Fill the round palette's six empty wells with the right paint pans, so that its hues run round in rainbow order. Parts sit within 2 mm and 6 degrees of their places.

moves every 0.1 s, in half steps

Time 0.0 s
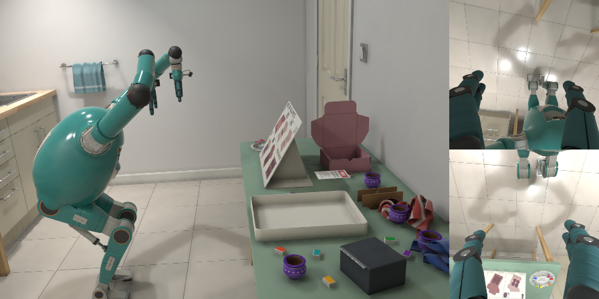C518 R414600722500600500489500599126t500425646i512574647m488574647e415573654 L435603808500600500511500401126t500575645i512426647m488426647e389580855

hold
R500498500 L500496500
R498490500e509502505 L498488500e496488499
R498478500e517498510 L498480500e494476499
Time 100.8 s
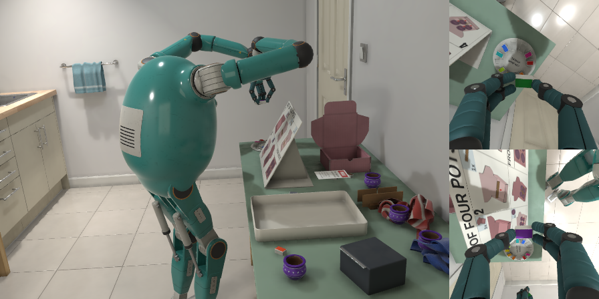C518 R540593701501600496400501500025t500478645i512520646m488520647e571542637 L541611770506600503453500588025t500520645i512478646m488479647e466533781

L552606465498496499500
L550604461
L547602456501498498500
L544600450501498498500
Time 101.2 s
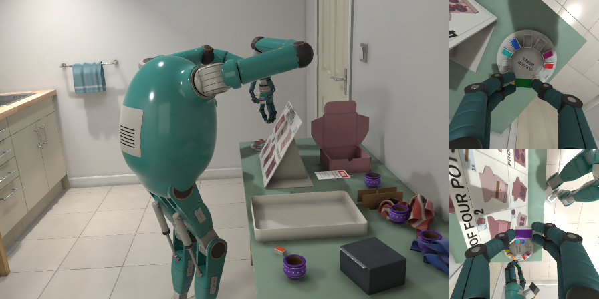C518 R540593701501600496400501500025t500478645i512520646m488520647e571542637 L550631763506600502452501588025t500520645i512478646m488479647e479550772

L539596449501496498500
L531586456
L525570466
L515550481
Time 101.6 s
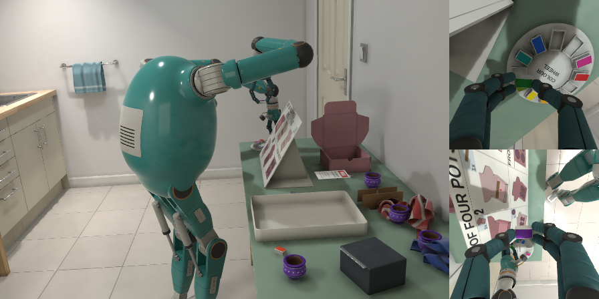C518 R540593701501600496400501500025t500478645i512520646m488520647e571542637 L559653752506600503450501586025t500520645i512478646m488479647e487565760

L506530492
L501514498
hold
hold
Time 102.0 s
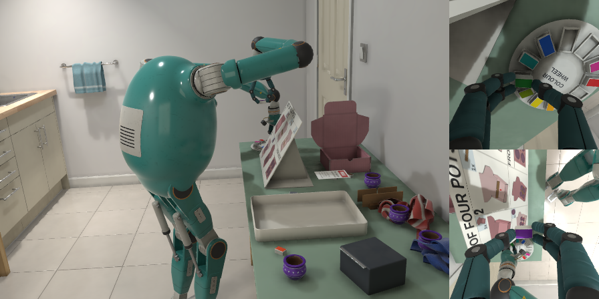C518 R540593701501600496400500500025t500478645i512520646m488520647e571542637 L560658751506600503450501586025t500520645i512478646m488479647e488568758

hold
L503504500499498502500
L504510501
L504514498
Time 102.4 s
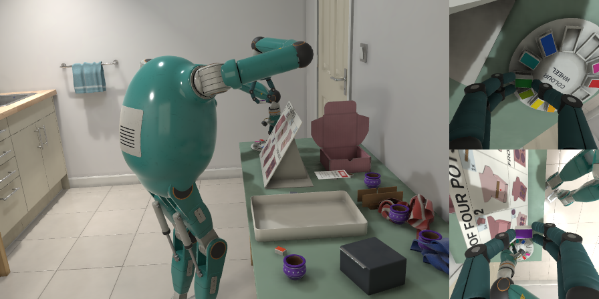C518 R540593701500600496400500500025t500478645i512520646m488520647e571542637 L560659751506600502449501586025t500520645i512478646m488479647e489570756

L503512500
L502512501
L502512501
L501510498
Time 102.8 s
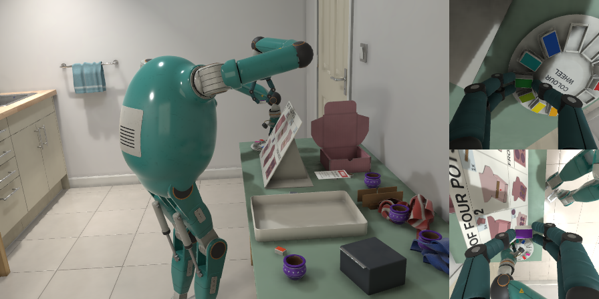C518 R540593701500600496400500500025t500478645i512520646m488520647e571542637 L561662751506600502449501586025t500520645i512478646m488479647e489573755

L501508498
hold
L499502502t500492498i500506499m500506499
Lt500497499i500502499m500502499
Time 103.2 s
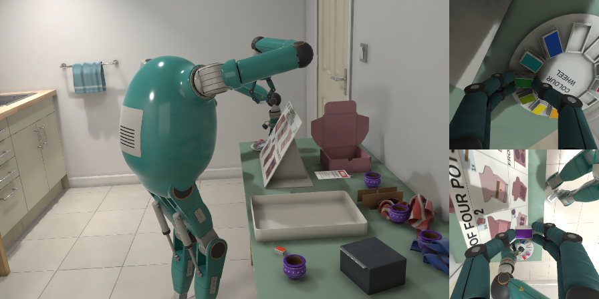C518 R540593701500600496400500500025t500478645i512520646m488520647e571542637 L561662751506600502449501586025t500520645i512478646m488479647e489574754

Lt500501500i500499500m500499500
Lt500502500i500498500m500498500
Lt500503500i500497500m500497500
hold
Li500498500
hold
Lt500502500m500499500
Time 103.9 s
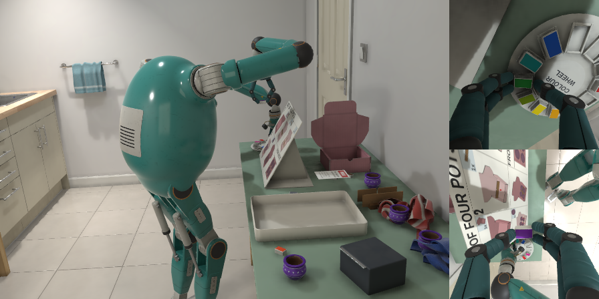C518 R540593701500600496400500500025t500478645i512520646m488520647e571542637 L560663751506600502449501586034t500525645i512474646m488475647e489574754

Li500501500
Lt500502500
Li500500501
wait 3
L501500498
hold
hold
L498500499
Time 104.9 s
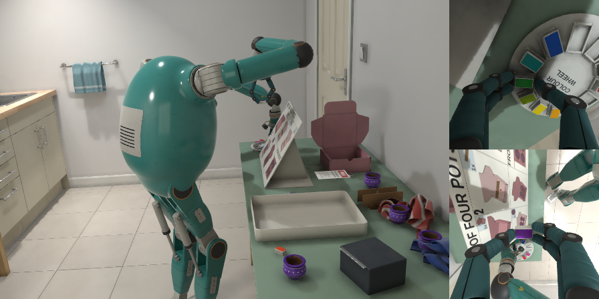C518 R540593701500600496400500500025t500478645i512520646m488520647e571542637 L561662751506600502449501586035t500526645i512474647m488475647e489574754

hold
hold
L500490500i500501500
L499478502497498500500
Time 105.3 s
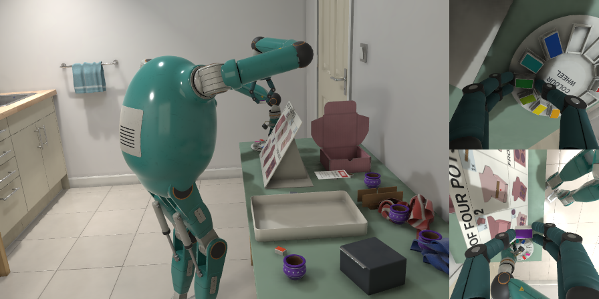C518 R540593701500600496400500500025t500478645i512520646m488520647e571542637 L560662751506600502449501586035t500526645i512474647m488475647e489573754

L492464506
R499502504 L484454516500496500500
R498514522 L471438535500494500500
R496530546 L454428553499492502500e461424566
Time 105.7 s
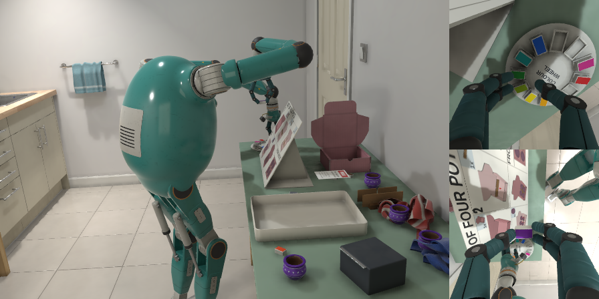C518 R540594702501600496400501500025t500478645i512520646m488520647e571542639 L558653753506600502447502585034t500526645i512475647m488475647e486563763

R494548570 L441422565497490503500e450418570
R494560586 L436418569497488503500e438424568
R492570592503500500500 L431420570497488503500
R492570595 L431416570497490503500
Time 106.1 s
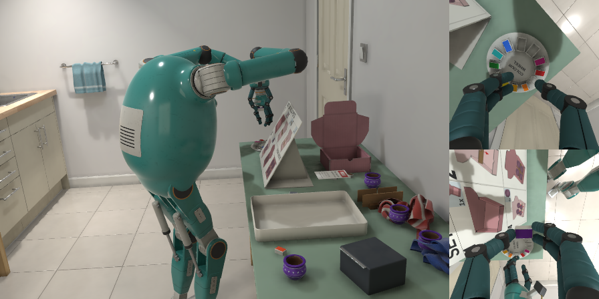C518 R538607721500600496400500500025t500478645i512520646m488520647e568550655 L543633770505600501440502580034t500526645i512475647m488475647e472546779

R493576593 L427418567497488503500
R492578592 L427416564499488504500
R491578589503498500500 L427418564499488504500
R491578586 L425418563497486503500
